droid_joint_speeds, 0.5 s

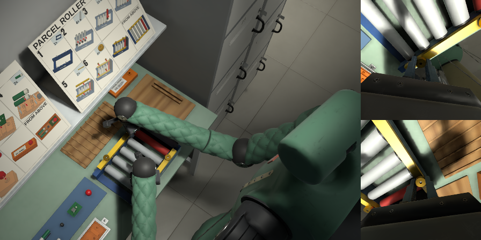R joints 18 -6 -26 91 2 -109 129, 706 49 83, 0 -1 -100, 98 -21 1, 23. L joints 4 33 -36 124 30 -104 5, 489 176 81, 0 -1 -100, -68 -74 1, 23. Torso joints 934. Base. Camera 129 505 1742, 25 -35 -90, -75 -66 5

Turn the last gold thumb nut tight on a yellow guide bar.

[0.17, 0.29, -0.35, 0.00, 0.45, 0.06, -1.15, 0.65, -0.24, -0.36, 0.37, 0.00, -0.34, -0.19, 1.10, 0.65, 0.000, 0.000, 0.000, 0.000]
